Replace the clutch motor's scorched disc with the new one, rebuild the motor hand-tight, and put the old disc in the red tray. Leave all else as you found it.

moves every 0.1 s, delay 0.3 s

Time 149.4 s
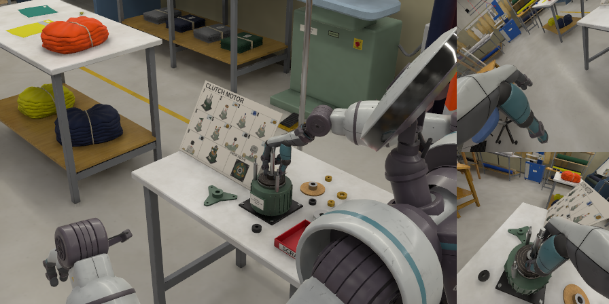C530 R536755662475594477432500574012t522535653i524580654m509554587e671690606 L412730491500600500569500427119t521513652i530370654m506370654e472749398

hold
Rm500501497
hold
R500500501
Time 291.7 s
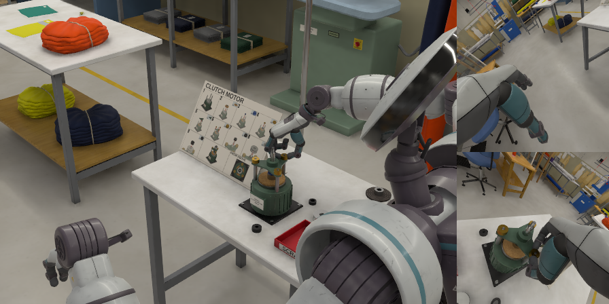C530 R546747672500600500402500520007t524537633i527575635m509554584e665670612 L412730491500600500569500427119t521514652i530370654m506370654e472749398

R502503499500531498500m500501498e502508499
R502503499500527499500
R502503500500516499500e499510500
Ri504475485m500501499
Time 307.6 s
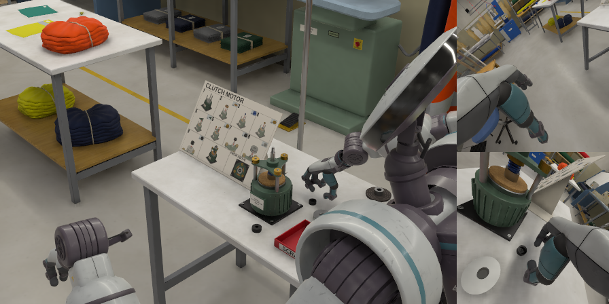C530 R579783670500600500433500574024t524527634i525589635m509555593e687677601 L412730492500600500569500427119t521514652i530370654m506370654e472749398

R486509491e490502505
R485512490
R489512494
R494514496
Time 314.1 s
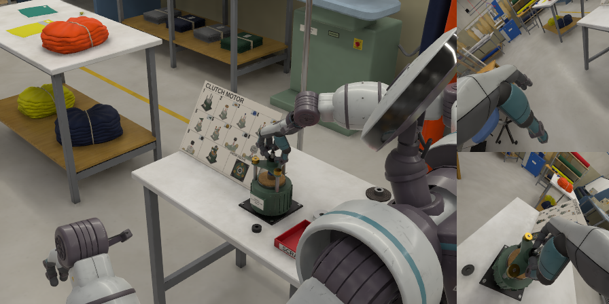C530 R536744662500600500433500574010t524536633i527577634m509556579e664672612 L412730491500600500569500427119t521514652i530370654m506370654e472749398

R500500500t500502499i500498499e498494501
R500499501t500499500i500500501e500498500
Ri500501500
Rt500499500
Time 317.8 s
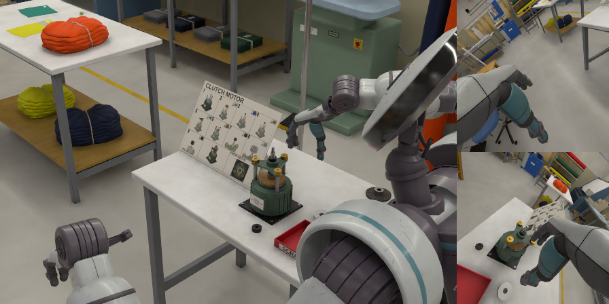C530 R564727649500600501433499574090t521502654i533614655m509611654e691665600 L412730491500600500569500427119t521514652i530370654m506370654e472749398

R515558493499500500500t500503500i500496500
R508559496t500503500
R503559498t500503500e489508508
R501557500t500501500m500498500e486509510
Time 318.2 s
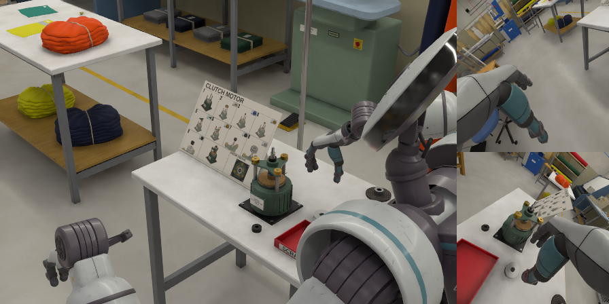C530 R577746643500600501433500574076t521509653i533606655m509604655e703667591 L412730491500600500569500427119t521514652i530370654m506370654e472749398

R500547500t500506500i500496500m500496500e487509509
R501536499t500501500i501500500m501500500
R500518500i500501500m500501500
Ri500502500m500502500
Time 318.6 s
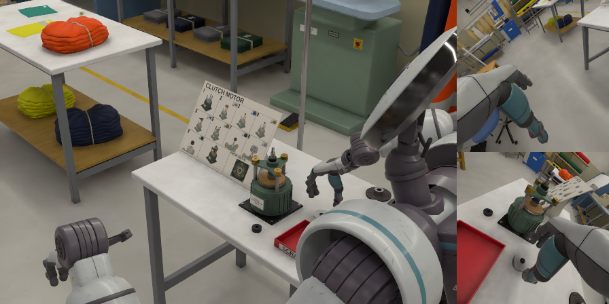C530 R579770642500600500433500574071t521511653i533603655m509603655e699670594 L412730492500600500569500427119t521514652i530370654m506370654e472749398

hold
hold
R497508500
R495516500
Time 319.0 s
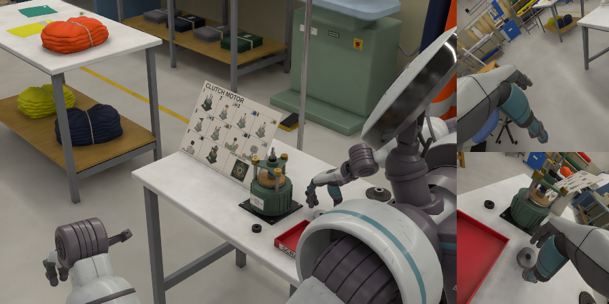C530 R579777642500600500433500574070t521513653i533603655m509603655e697673596 L412730492500600500569500427119t521514652i530370654m506370654e472749398

R496520499
R498517500
R500510499
R500504500
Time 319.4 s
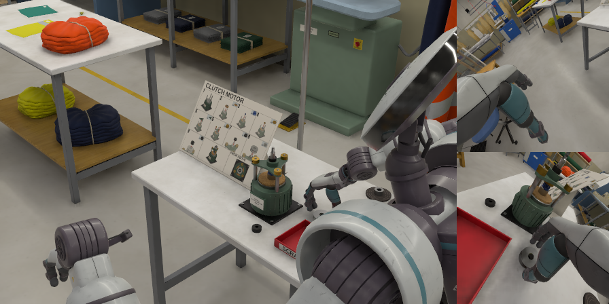C530 R577782642500600500433500574070t521512653i533603655m509603655e695674597 L412730491500600500569500427119t521514652i530370654m506370654e472749398

hold
hold
Rt500502500i500498500m500498500
Rt500505500i500495500m500495500
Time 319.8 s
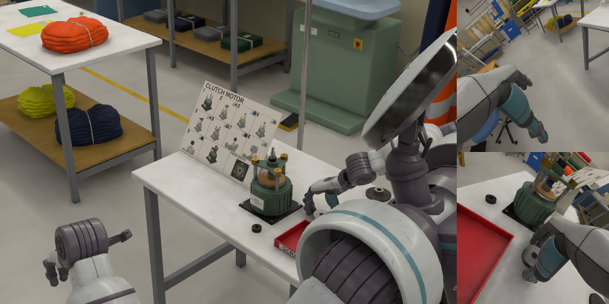C530 R577785642500600500432500574070t521512653i533603655m509603654e693676598 L412730491500600500569500427119t521514652i530370654m506370654e472749398

hold
Rt500504500i500495500m500495500
Rt500504500i500495500m500495500
Ri500495500m500495500
Rt500504500i500495500m500495500
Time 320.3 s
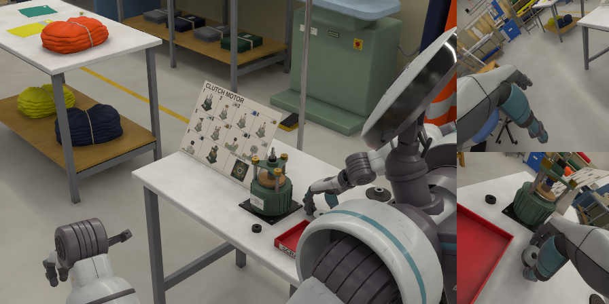C530 R577785642500600501432499574063t521517654i533601655m509599654e693676598 L412730491500600500569500427119t521514652i530370654m506370654e472749398

Rt500504500i500495500m500495500
Rt500499500i500495500m501500500
Ri500495500m500501500
Ri500494500
hold
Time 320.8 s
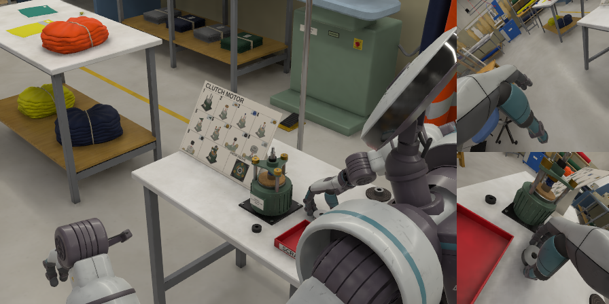C530 R577785642500600500433499574055t521520654i534597655m509593655e693676598 L412730491500600500569500427119t521514652i530370654m506370654e472749398

R501502499i500494500
Ri500494500
Ri500494500
Rt500504499i500497499m500498499
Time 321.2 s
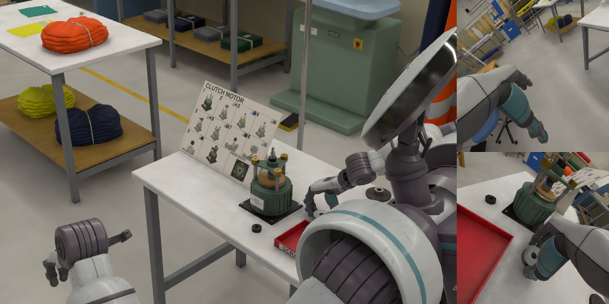C530 R577785642500600500433499574055t521518654i534593655m509594655e693676598 L412730491500600500569500427119t521514652i530370654m506370654e472749398

Rt501511499i499495499m500495499
Rt501517498i499492498m500492498
R501501500t501518497i499490498m500492498
R501496500t501518497i499488498m500491498
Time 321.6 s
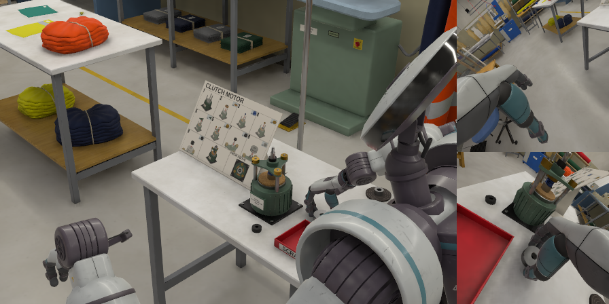C530 R577785642500600500433499574053t521518653i534590655m509594654e693676597 L412730491500600500569500427119t521514652i530370654m506370654e472749398

R501489500
R500479500
R499473499
R499480499
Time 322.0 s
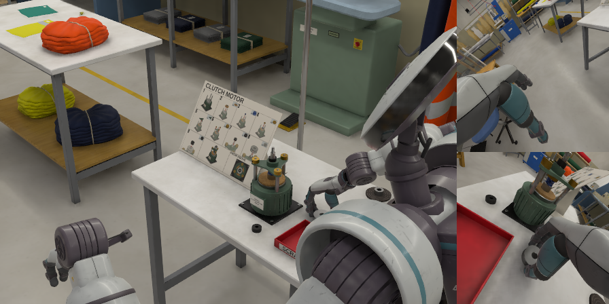C530 R577785642500600500433500574049t521522653i534590655m509592654e694675597 L412730492500600500569500427119t521514652i530370654m506370654e472749398

R500492500
hold
hold
R500489500
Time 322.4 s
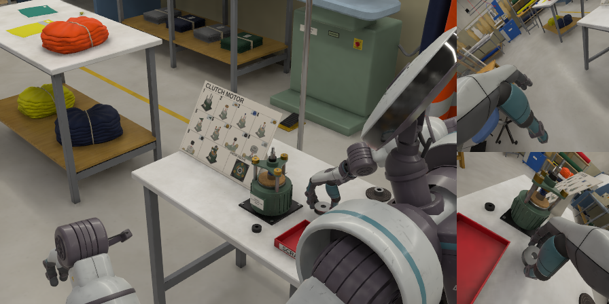C530 R577776642500600500433500574049t521521653i534589655m509592654e696673596 L412730491500600500569500427119t521514652i530370654m506370654e472749398

R500476500
R500461500
R500453500
R498445500
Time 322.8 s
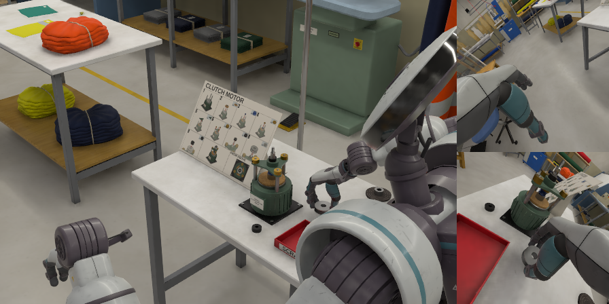C530 R577775642500600500432500574049t521521653i534589655m509592654e697673596 L412730492500600500569499427119t521514652i530370654m506370654e472749398

R496443502
R490442505
R482444509e491491508
R471451513
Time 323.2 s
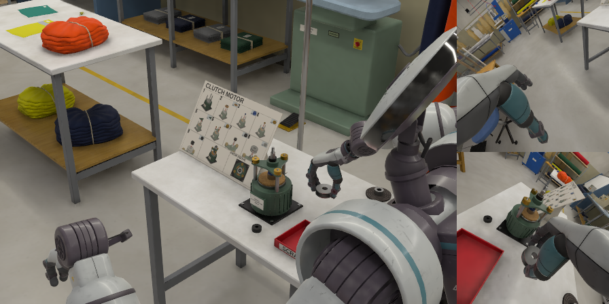C530 R577756642500600500433500574049t521521653i534589655m509592654e702668592 L412730491500600500569500427119t521514652i530370654m506370654e472749398

R461458519
R453470522
R449483524
R446491525e449498527
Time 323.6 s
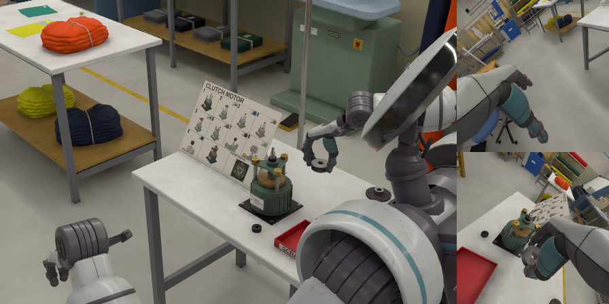C530 R570733645500600500433500574049t521521653i534589655m509592654e699665595 L412730491500600500569500427119t521514652i530370654m506370654e472749398

R448497524e448498524
R457500520t503518497m499491498e456499518
R468501515
R483500508
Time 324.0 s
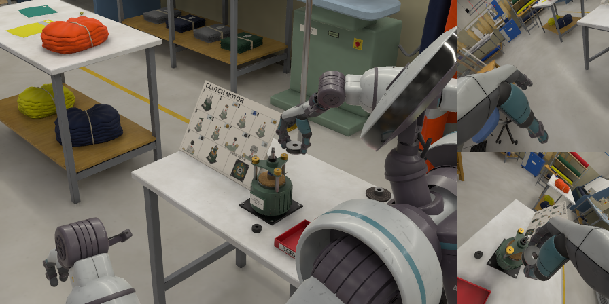C530 R549724655500600499433501574049t521521653i534589655m509592654e679665606 L412730492500600499569499427119t521514652i530370654m506370654e472749398

hold
R501500500
hold
R500501500
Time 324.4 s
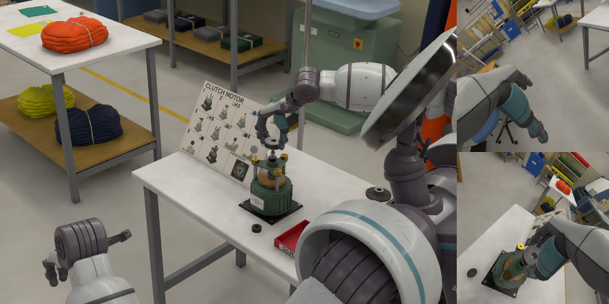C530 R535724661501600499432501574049t522521653i534589655m509591654e664665612 L411730492500600499569499427119t521514652i530370654m506370654e472749398

R499505501
R499510501
R500514500
R501515500
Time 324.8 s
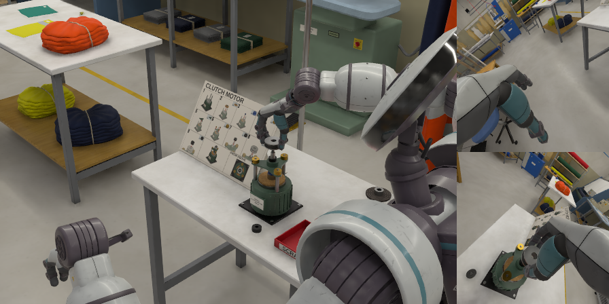C530 R535724661500600500433500574049t522521653i534589655m509591654e665665612 L412730492500600500569500427119t521514652i530370654m506370654e472749398

R500515500
R500515500
R500514500
R500511500
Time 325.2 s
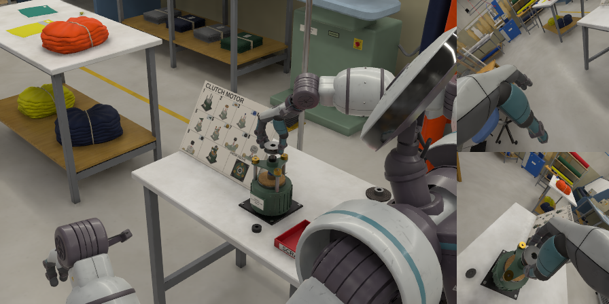C530 R535729661500600500433500574049t522521653i534589655m509591654e664667612 L412730492500600500569500427119t521514652i530370654m506370654e472749398

R500505500
Rt501519497
hold
hold
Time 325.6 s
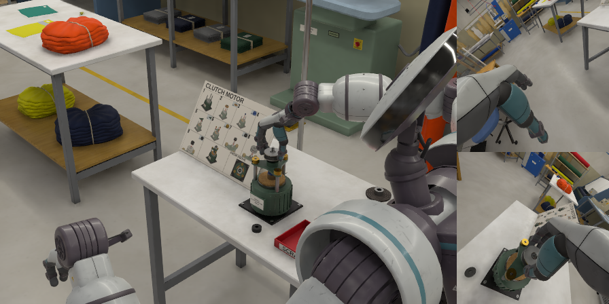C530 R535735662500600500433500574049t522521653i534589655m509591654e664669612 L412730492500600500569500427119t521514652i530370654m506370654e472749398

R500501500500499500500t500514498i499493498m500494498
R500500500t500505500i500498500m500498500
Rt501500500i500501500m500501500
Rt501499500
R500500500i500501500m500501500
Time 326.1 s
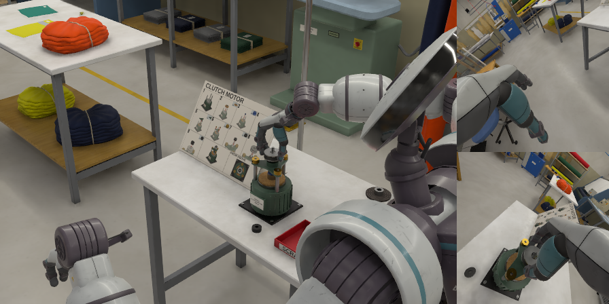C530 R535735662500600500432500574049t522521653i534589655m509591654e664669612 L412730491500600500569500427119t521514652i530370654m506370654e472749398

R500498500t500499500i500501500m500501500
R500488500t500498500i500503500m500503500e501493500
R499478498500499500500t500494500i500508500m500507500e501491500
R496471489500498500500t500495500i500508500e501489500
R492474476500496499500t500498500
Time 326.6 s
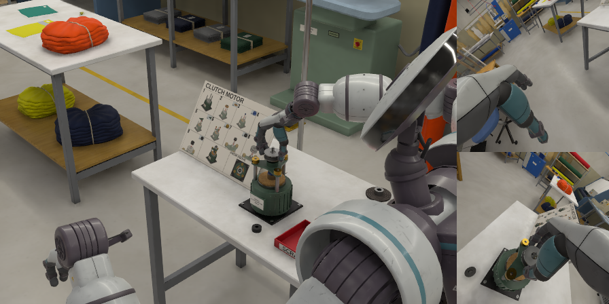C530 R535735662500600500432500573053t522518653i534591655m509593654e664669612 L412730492500600500569500427119t521514652i530370654m506370654e472749398

R486483461500494500500t500502500i499502500
R482499450499492500500
R482520451499489500500
R486537460500488500500e492509502
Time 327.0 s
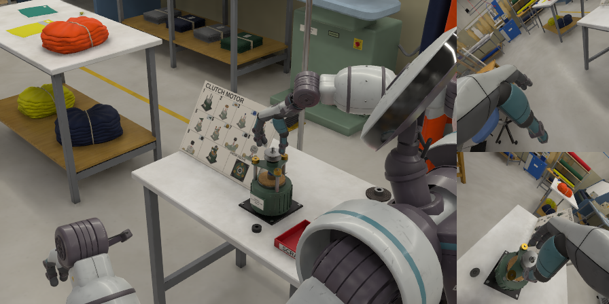C530 R534725657500600500430500571065t522514653i534599655m509599654e665665612 L412730492500600500569500427119t521514652i530370654m506370654e472749398

R492552475499489500500
R496557488499490500500
R499562496499490500500
R500563500500491500500e494519500
